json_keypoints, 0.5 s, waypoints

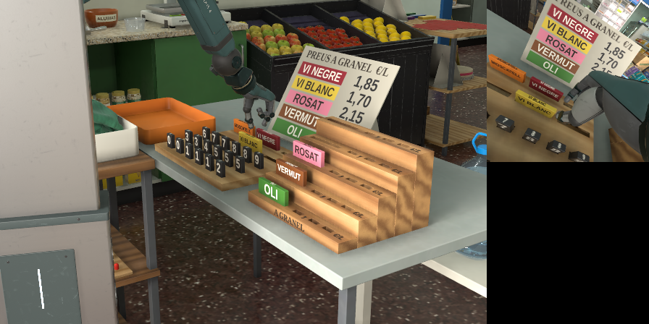R 433 -544 893, 24 3 -97, 27 -96 4, 13, tips 15 27 124, 15 67 125, 6 43 74. Base. Camera -1323 -152 1398, 93 -18 -33, -20 -98 -1
{"arm": {"points": [404.3, -547.4, 1009.9, 428.2, -527.8, 892.8, 437.1, -559.8, 893.9], "thumb": [14.9, 27.0, 124.5], "index": [15.0, 67.0, 125.4], "middle": [5.9, 43.5, 73.8]}, "base": [0.0, 0.0, 0.000]}

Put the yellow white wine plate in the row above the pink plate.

{"arm": {"points": [451.8, -540.1, 976.8, 483.4, -519.2, 861.8, 492.0, -550.5, 863.0], "thumb": [14.8, 26.9, 124.4], "index": [14.8, 67.3, 125.3], "middle": [6.7, 43.0, 73.6]}, "base": [0.3, 0.0, 0.000]}
